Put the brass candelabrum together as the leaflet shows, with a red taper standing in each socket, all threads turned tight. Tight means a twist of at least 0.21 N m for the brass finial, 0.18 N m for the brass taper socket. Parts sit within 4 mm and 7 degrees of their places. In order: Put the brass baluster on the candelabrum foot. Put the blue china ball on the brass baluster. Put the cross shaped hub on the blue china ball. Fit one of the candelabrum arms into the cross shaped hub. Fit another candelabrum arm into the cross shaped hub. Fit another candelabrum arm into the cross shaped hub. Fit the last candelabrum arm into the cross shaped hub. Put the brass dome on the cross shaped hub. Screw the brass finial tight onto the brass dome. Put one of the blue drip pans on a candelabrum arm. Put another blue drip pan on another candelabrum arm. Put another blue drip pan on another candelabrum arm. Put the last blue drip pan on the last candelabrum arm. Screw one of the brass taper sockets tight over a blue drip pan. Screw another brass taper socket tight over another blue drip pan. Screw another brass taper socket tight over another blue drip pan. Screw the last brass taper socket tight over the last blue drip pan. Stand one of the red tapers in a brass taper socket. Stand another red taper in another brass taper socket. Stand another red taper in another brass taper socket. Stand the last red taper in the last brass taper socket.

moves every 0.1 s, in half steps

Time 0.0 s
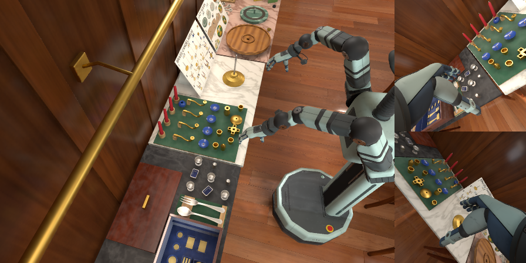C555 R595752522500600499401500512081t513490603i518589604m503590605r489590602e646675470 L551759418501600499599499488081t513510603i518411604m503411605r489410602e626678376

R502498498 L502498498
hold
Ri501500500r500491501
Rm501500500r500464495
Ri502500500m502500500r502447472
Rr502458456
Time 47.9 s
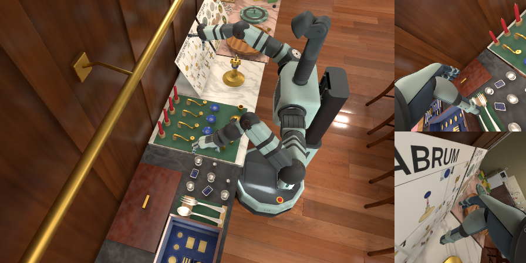C555 R500787619503600499523500597081t513493604i520585605m506586605r492534556e547716558 L500744397501600500599499485081t513510603i518411604m503411605r489410602e573711357

hold
hold
hold
R508504474500484500500t499503500i500498500m500498500
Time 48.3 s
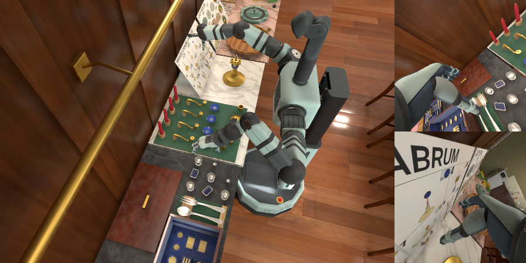C555 R500787619503600499522500598080t513493604i520585605m506586605r492534556e547716558 L500744397501600500599499485081t513510603i518411604m503411605r489410602e573711357

R512510444500466500500t499506500i500495500m500495500
R511512412500446500500t500509500i500492500m500492500
R509514390500432500500t500510500i500491500m500490500
R505516378500426502500t500511500i500490500m500489500e542442498
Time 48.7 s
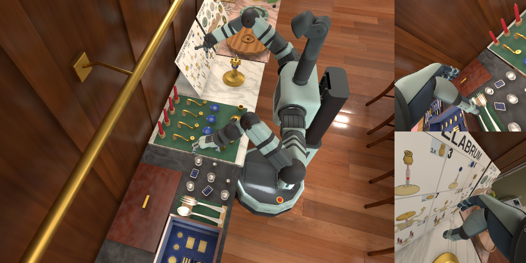C555 R502790598503600501479500598060t513504605i520575606m506576605r492534556e556700559 L501744397501600500599499485081t513510603i518411604m503411605r489410602e573711357

R499520376498424502500t500511500i500489500m500489500e532460498
R495522380498422500500t500511500i500489500m500489500e520472494 L500500502
R491522382500422500500t500510500i500490500m500489500e510482490
R487522382498422500500t500505500i499498500m500498500
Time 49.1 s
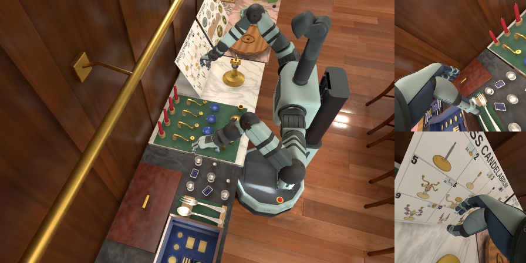C555 R500795571502600502428500569034t513516605i520562606m506562605r492534556e561692557 L500744397501600500599499485081t513510603i518411604m503411605r489410602e573711357

R485520382498424500500t500498500i500499500m500499500
R481520382498422500500t500500499i500497500m500498500
R477522384498422500500t500502500i500498500m500498500
R473522384498422500500t501511499i499495499m499495499r500500499
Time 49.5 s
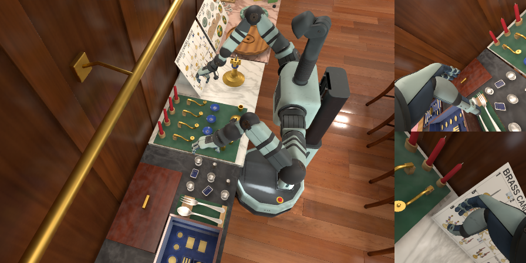C555 R496800545501600502401501517031t513517604i520560606m506561605r492534556e560693555 L500744397501600500599499485081t513510603i518411604m503411605r489410602e573711357

R469522386498422500500t500500501i500499500m500499500r499500500
R465522388498422500500t499500500i500499500m500499500r500500501
R461522388498422500500t499498500i500501500r500500501
R457522390498422500500
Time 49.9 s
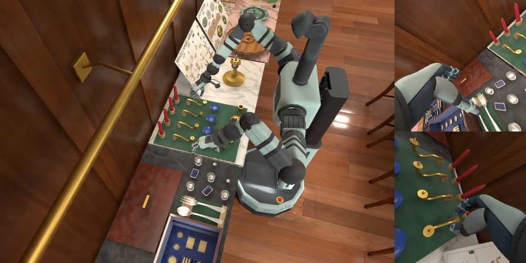C555 R488805519501600501409501459028t512519604i520559605m505559605r491534556e552700551 L500744397501600500599499485081t513510603i518411604m503411605r489410602e573711357

R455522392498424500500
R451522394498424500500
R447522396498426500500
R449522410498434500500
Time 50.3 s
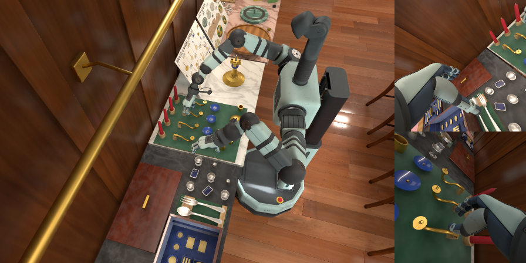C555 R477810496501600500445501416028t512519604i520560605m505559605r491534556e541714540 L500745397501600500599499485081t513510603i518411604m503411605r489410602e573711357

R453522422498442500500
R464518440498456502500
R474514462500470502500
R486506482500484502500
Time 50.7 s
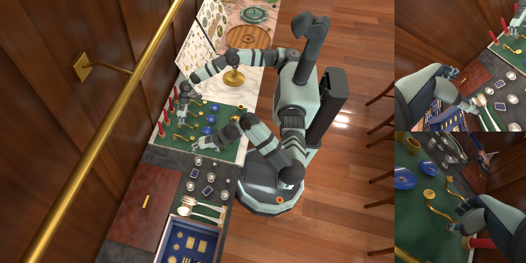C555 R470814484501600500473500404028t512519604i520560605m505559605r491534556e536735530 L500745397501600500599499485081t513510603i518411604m503411605r489410602e573711357

R498500494
hold
hold
R502500502500500500500
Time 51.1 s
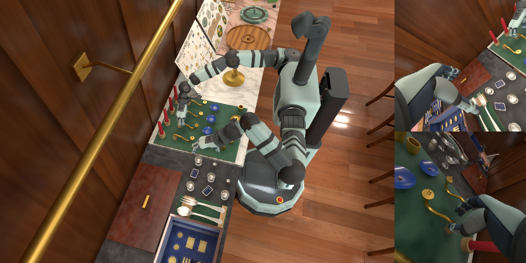C555 R470814483500600500474500403028t512519604i520560605m505559605r491534556e536737529 L500744397501600500599499485081t513510603i518411604m503411605r489410602e573711357

hold
R504506502
R504530504
R502548504498500500500
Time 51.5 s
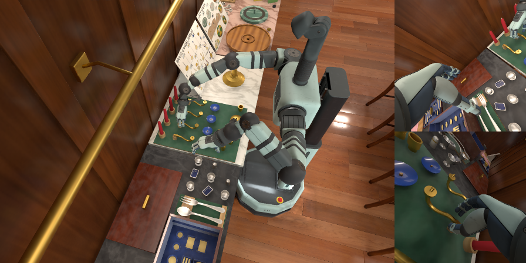C555 R470819483500600499474500403028t512519604i520560605m505559605r491534556e536740528 L500744397501600500599499485081t513510603i518411604m503411605r489410602e573711357

R502548504
R502534502
R504516502
hold
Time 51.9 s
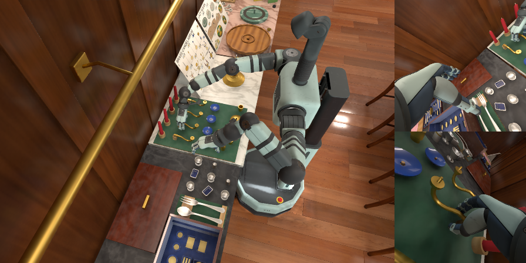C555 R469825483500600499474499403028t512519604i520560605m505559605r491534556e536749527 L500744397501600500599499485081t513510603i518411604m503411605r489410602e573711357

hold
R504498502r500500499
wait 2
R504496502
hold
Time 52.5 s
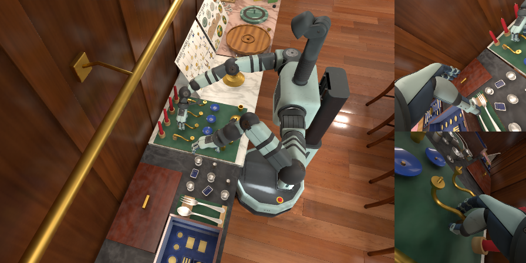C555 R469825483500600499474499403028t512519604i520560605m505559605r491534555e536749527 L500744397501600500599499485081t513510603i518411604m503411605r489410602e573711357

hold
hold
R506500502t500502500i500498500m500498500
R506500500t500505500i500496500m500495500
Ri500496500
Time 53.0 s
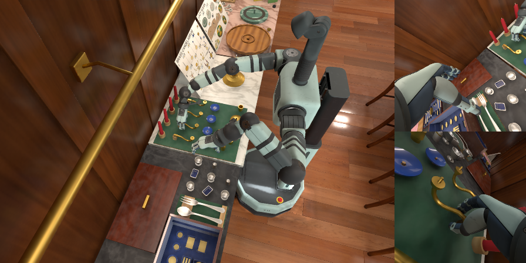C555 R469825483500600499474499403022t512522604i520557605m505556605r491534555e536748527 L500744397501600500599499485081t513510603i518411604m503411605r489410602e573711357

Rt500504500i500496500m500495500r500500501
Rt500503500i500496500m500495500
Rt500503500i500496500m500495500
Rt500504500i500496500m500495500
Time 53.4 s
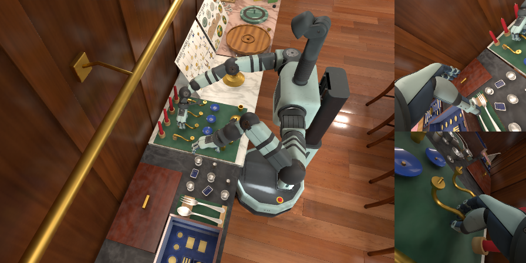C555 R469825483500600499474499403013t513526604i520552605m505550605r491534556e536748527 L500744397501600500599499485081t513510603i518411604m503411605r489410602e573711357

R504500502t500504500i500495500m500495500
Rt500504500i500495500m500495500
Rt500504500i500495500m500495500
Rt500504500i500495500m500495500
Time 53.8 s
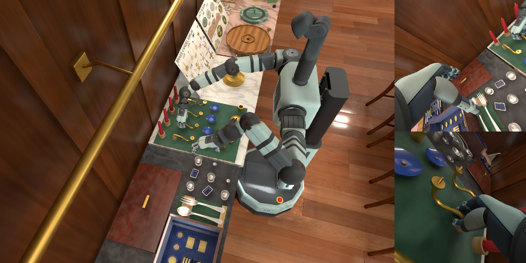C555 R469825483500600499474499403002t513531604i520546605m505544605r491534556e536749527 L500744397501600500599499485081t513510603i518411604m503411605r489410602e573711357

Rt500504500i500495500
Rt500504500i500496500
hold
Rt501508497i499495498m499495498r500500499
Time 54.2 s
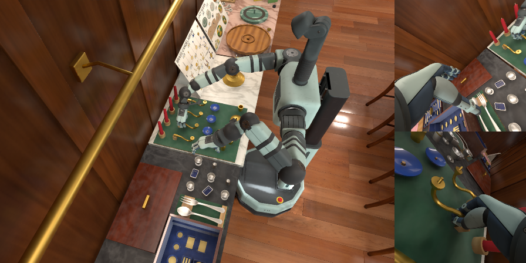C555 R469825483500600499474499403000t513534605i520543606m505542606r491534555e536749527 L500744397501600500599499485081t513510603i518411604m503411605r489410602e573711357

Rt502519491i497489495m499489494r500500498
Rt504529483i495484492m498485490r500500498
Rt504529482i495484492m499485490r500500498
Rt504526484i495484491m499489492r500500498
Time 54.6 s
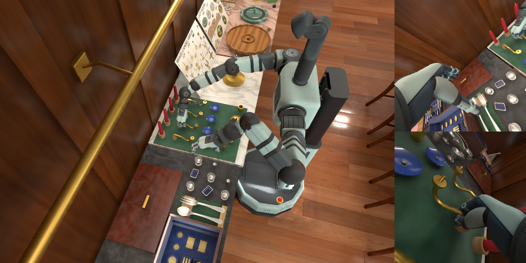C555 R469825483500600499474499403000t513541601i520541605m504532600r491534553e536749527 L500744397501600500599499485081t513510603i518411604m503411605r489410602e573711357

Rt504523486m499494496r500500498
Ri494484491r500500498
Rr500500498
Ri495485492r500500498
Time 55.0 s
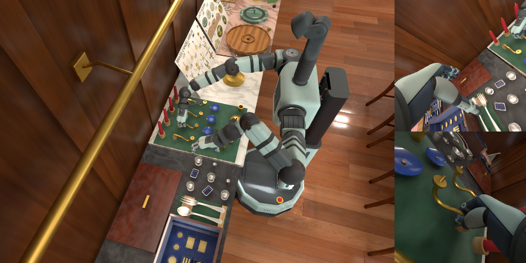C555 R469825483500600499474499403000t513541601i520540604m504532600r491535550e536749527 L500744397501600500599499485081t513510603i518411604m503411605r489410602e573711357

Rr500501498
Rr500501498
Rr500501498
Rr500501498
Ri495484491
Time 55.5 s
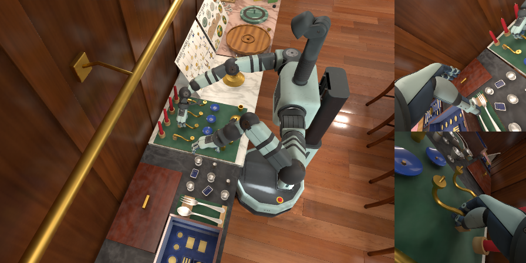C555 R469825483500600499474499403000t513541601i520540604m504532600r491536547e536749527 L500744397501600500599499485081t513510603i518411604m503411605r489410602e573711357

R506494500t505522487
hold
hold
hold
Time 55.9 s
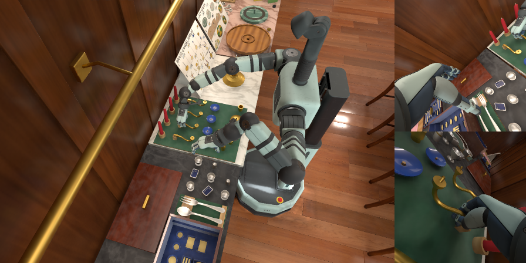C555 R469825483501600499474499403000t512541601i519540604m504532600r491537547e536748527 L500745397501600500599499485081t513510603i518411604m503411605r489410602e573711357

R504480502
R504462502
R506440506500504500500
R512428512500510500500m499494496
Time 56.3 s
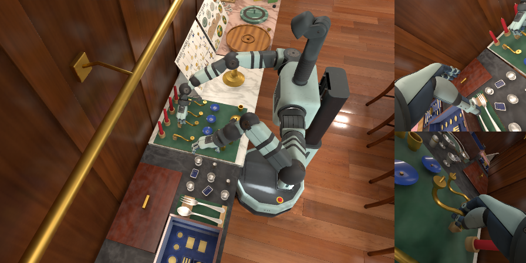C555 R470816484500600499472499404000t512541601i519540604m504532600r491537547e536740529 L500744397501600500599499485081t513510603i518411604m503411605r489410602e573711357

R522430530500526502500i495484491
R534440548498540500500
R540446560496550500500
R551452572496562500500
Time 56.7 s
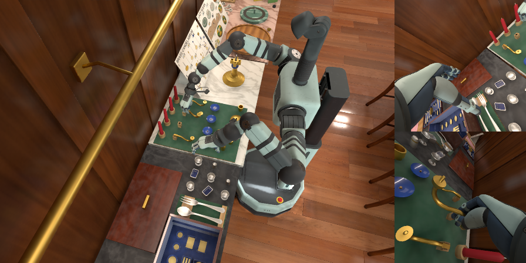C555 R476804495499600498442497418000t513542601i520540604m504531600r491537547e541715537 L500744397501600500599499485081t513510603i518411604m503411605r489410602e573711357

R561456586498574500500t505521488
R567460595498582502500
R571464599498588502500
R573470601498590502500
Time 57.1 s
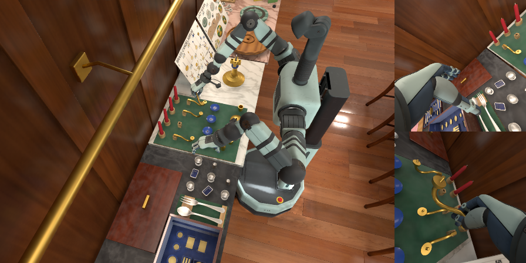C555 R490795516496600498405495469000t513541601i520539604m504531600r491537547e554695546 L500744397501600500599499485081t513510603i518411604m503411605r489410602e573711357

R573474603500592504500
R571476605500592504500
R571478605500594504500
R571482605502594504500m499494495
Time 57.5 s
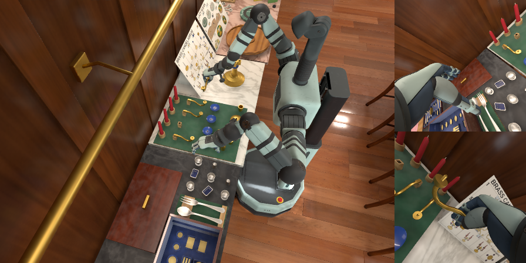C555 R505790540492600501408492538000t513542601i520539604m504531600r491537547e564684544 L500744397501600500599499485081t513510603i518411604m503411605r489410602e573711357

R571484605502594502500t505520488m499495496
R571484607504596502500
R571486607504596502500
R571490607504596502500
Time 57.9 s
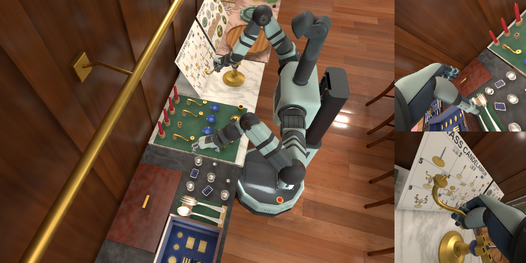C555 R520787563493599509455489589000t513542601i520539604m504531599r491537547e565681537 L500744397501600500599499485081t513510603i518411604m503411605r489410602e573711357

R571492607504596500500t505520489
R569494603504594498500e482522528
R565498596504586498500
R551502576504566498500
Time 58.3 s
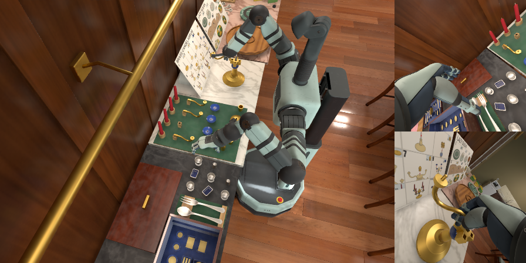C555 R533785585501599514519486597000t513542602i520539604m504531599r491537547e563685542 L500744397501600500599499485081t513510603i518411604m503411605r489410602e573711357

R534504550504546498500i494484491
R518504526502524500500
R508502508500508500500
hold
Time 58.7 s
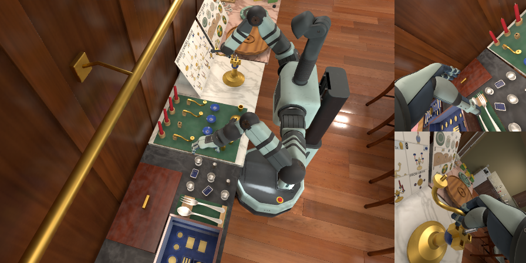C555 R536786590504599515534485593000t512542602i520539604m504531599r491537547e561688545 L500744397501600500599499485081t513510603i518411604m503411605r489410602e573711357

hold
hold
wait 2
R500500500
R500502500
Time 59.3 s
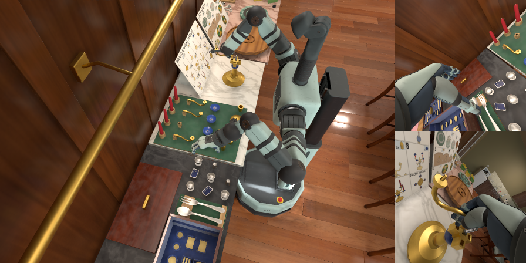C555 R536786590504599515534485593000t512542602i520539604m504531599r491537547e560688545 L500744397501600500599499485081t513510603i518411604m503411605r489410602e573711357

hold
hold
R502506502498496502500
R502512502496492500500t506520488i494484490
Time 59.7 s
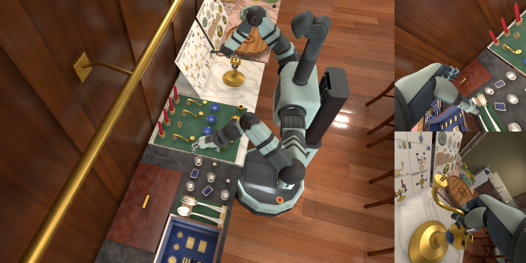C555 R536788590503599514532486594000t512542602i520539604m504531599r491537547e560688546 L500744397501600500599499485081t513510603i518411604m503411605r489410602e573711357

R504514502496492500500
R504516502498494500500
R502522500t506520489
R502526500
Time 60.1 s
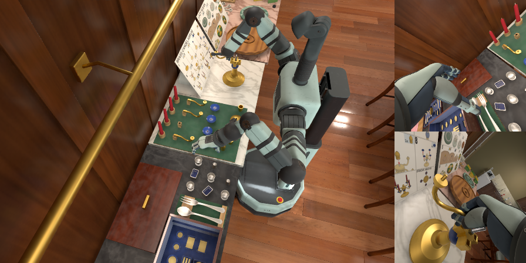C555 R536792590504599513528487595000t513542602i519538604m504531599r491537547e559690547 L500744397501600500599499485081t513510603i518411604m503411605r489410602e573711357

R502524500
R502518502
R502510502
hold
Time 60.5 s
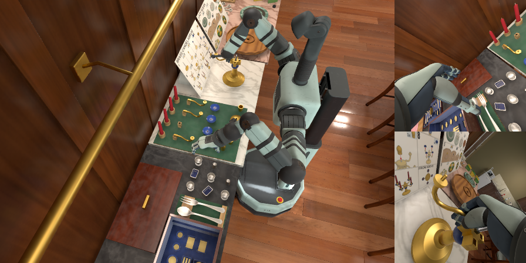C555 R536796590504599513528487595000t512542602i519538604m504531599r491537547e557693548 L500744397501600500599499485081t513510603i518411604m503411605r489410602e573711357

hold
hold
hold
Rt503510495i497492496m500497498
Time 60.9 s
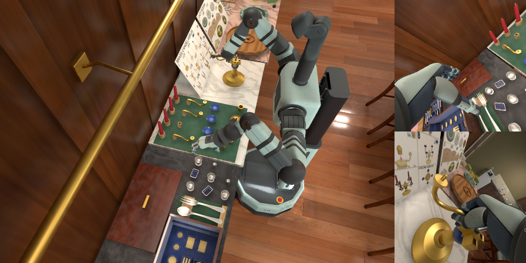C555 R536796590504599512528487595000t512542602i519538604m504531599r491537547e557693548 L500744397501600500599499485081t513510603i518411604m503411605r489410602e573711357

R502500500t500501500i500499500m500499500
Rt500499500i500500499m500501500
Ri499500499
Rt500499500i499499499m500502500
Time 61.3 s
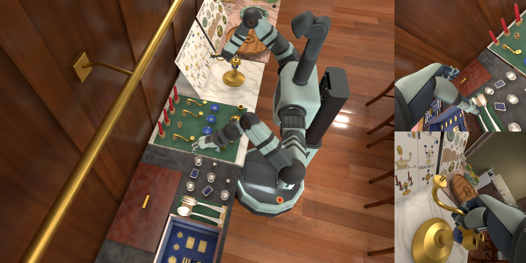C555 R536796590504599512528487595000t513541602i521542605m504532600r491537547e557693548 L500744397501600500599499485081t513510603i518411604m503411605r489410602e573711357

Ri499499499
Rt499493501i500503499m501507501
Rt500484502i500508500m500518503r500500503
Rt500476502i501511501m500518505r500498505
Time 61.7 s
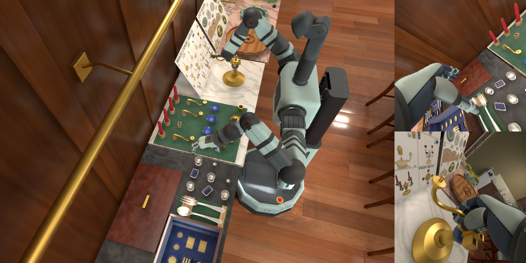C555 R536795590504599512528487595000t514535602i521548604m505542600r491536548e557693548 L500744397501600500599499485081t513510603i518411604m503411605r489410602e573711357

Rt499474503i500513501m500519506r500497508
Rt500488501m500513503r500498506
Rt500498501i499505500m501509501r500499506
Ri499502500m501505501r500500506
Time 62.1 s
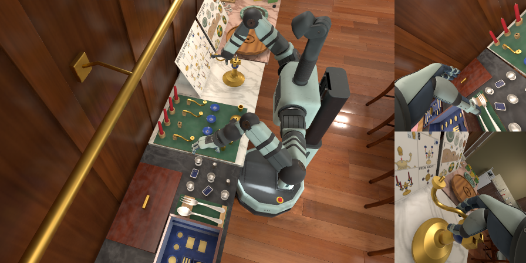C555 R536795589504599513528487595029t513517604i520559605m505559605r491533555e557692548 L500745397501600500599499485081t513510603i518411604m503411605r489410602e573711357

Rr500500506
R504504504
hold
hold
R504490502
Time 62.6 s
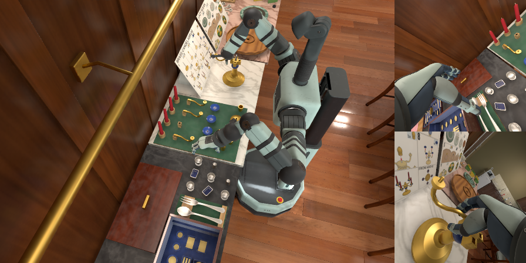C555 R536795589504599513528487595029t513518605i520559605m505560605r491533557e557692548 L500745397501600500599499485081t513510603i518411604m503411605r489410602e573711357

R502476500
R500458496r500501499
R496450486500492502500r500500496
R478462464498466502500
